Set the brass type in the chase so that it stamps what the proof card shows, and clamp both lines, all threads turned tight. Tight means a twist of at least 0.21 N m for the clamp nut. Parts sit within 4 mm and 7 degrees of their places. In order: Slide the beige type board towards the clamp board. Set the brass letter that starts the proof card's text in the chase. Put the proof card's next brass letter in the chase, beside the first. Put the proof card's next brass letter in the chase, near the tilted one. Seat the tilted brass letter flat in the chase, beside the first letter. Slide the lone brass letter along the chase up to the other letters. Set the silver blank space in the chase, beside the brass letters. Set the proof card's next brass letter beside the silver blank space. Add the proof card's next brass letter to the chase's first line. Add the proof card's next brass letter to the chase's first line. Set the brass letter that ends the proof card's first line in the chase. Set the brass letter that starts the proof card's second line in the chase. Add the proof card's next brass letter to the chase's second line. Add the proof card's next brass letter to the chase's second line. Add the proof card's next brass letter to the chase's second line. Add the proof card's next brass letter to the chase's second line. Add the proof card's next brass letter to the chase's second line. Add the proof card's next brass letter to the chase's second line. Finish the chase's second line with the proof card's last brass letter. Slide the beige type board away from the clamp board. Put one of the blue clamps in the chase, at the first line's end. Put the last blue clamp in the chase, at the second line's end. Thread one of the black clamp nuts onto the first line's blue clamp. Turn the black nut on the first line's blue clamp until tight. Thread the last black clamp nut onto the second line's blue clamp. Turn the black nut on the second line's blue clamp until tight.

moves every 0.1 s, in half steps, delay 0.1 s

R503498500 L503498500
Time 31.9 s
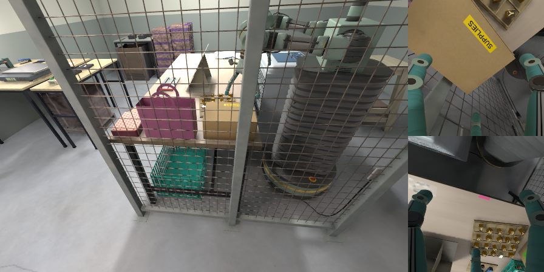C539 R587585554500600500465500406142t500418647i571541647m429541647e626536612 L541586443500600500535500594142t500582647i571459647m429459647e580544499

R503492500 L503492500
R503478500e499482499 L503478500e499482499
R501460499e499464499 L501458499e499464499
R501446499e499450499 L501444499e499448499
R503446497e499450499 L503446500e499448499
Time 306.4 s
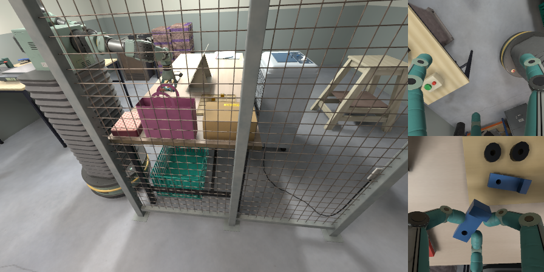C539 R432625546499600499433499425028t500474633i516511632m483511632e423545477 L204576649500600500598500483142t500582647i571459647m429459647e265534621

R484494660501552499500
R487494660501552499500
R488494661500552500500
R488496661500554500500
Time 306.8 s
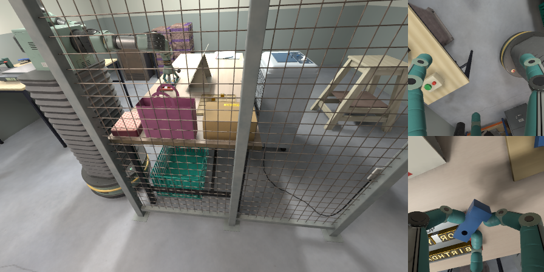C539 R429625577500600499412499452028t500474633i516511632m483511632e432540512 L204576649500600500598500483142t500582647i571459647m429459647e265534621

R490494663501552499500
R491496661501552499500
R490500660501552499500
R488506659501552499500
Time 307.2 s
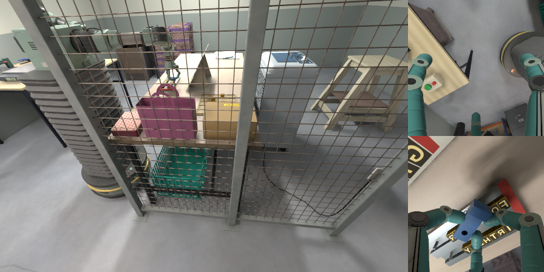C539 R427626605500600499402499482028t500474633i517511632m483511632e429538540 L204576649500600500598500483142t500582647i571459647m429459647e265534621

R485516650503550500500
R482526636503544500500
R485526599501532499500
R488518561501520499500
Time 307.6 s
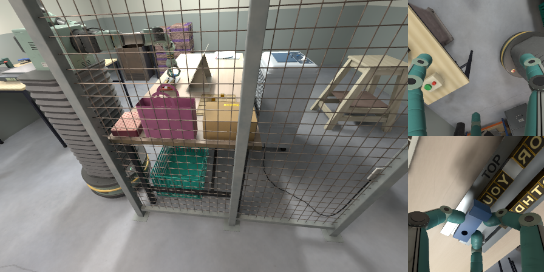C539 R425629627499600499400499506028t500474633i517511632m483511632e421541559 L204576649500600500598500483142t500582647i571459647m429459647e265534621

R495506526
hold
R499496499
R497496497501500499500
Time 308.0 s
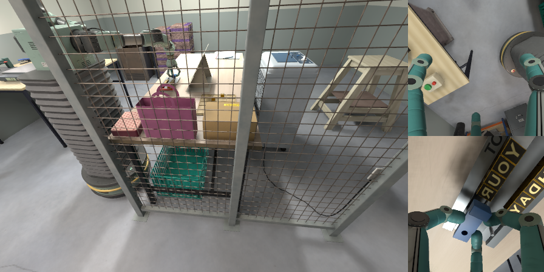C539 R424631633499600500401499512028t500474633i517511632m483511632e416545567 L204576649500600500598500483142t500582647i571459647m429459647e265534621

hold
hold
hold
R499496499
R499500499500502500500
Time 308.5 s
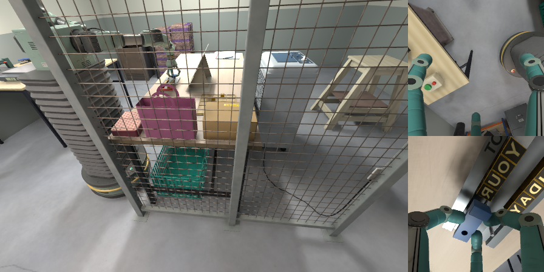C539 R424632633500600500401500512028t500474633i517511632m483511632e417545567 L204576649500600500598500483142t500582647i571459647m429459647e265534621

R497506497
R497508497
R497506497500502500500
R497506497
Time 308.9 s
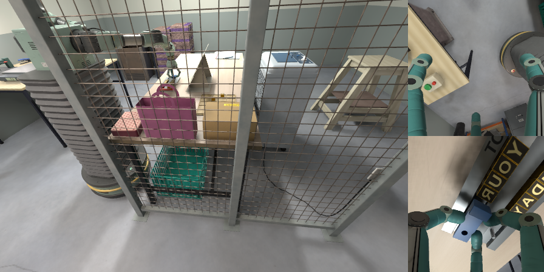C539 R424633633499600500401499513028t500474633i517511632m483511632e416546568 L204576649500600500598500483142t500582647i571459647m429459647e265534621

R497508497i500493497
R497510497
R497510497
R497508497
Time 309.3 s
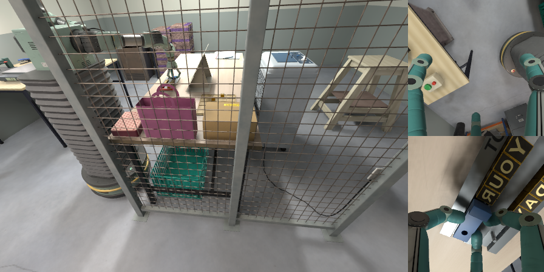C539 R424636633499600500401499514029t500473633i517511632m483511632e416548568 L204576649500600500598500483142t500582647i571459647m429459647e265534621

R497508497
R497506497
R497504497
hold
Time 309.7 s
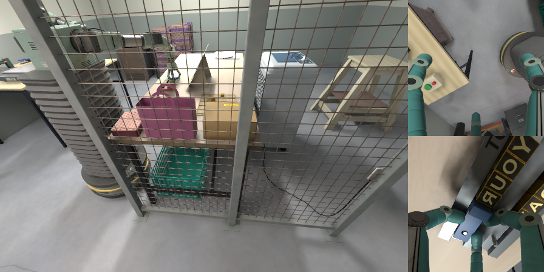C539 R424638633499600500401499514029t500473633i517511632m483511632e415549568 L204576649500600500598500483142t500582647i571459647m429459647e265534621

hold
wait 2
Rt500504498i500497499m500497499
Rt500501500i500499500m500499500
Rt500499500i501501500m499501500
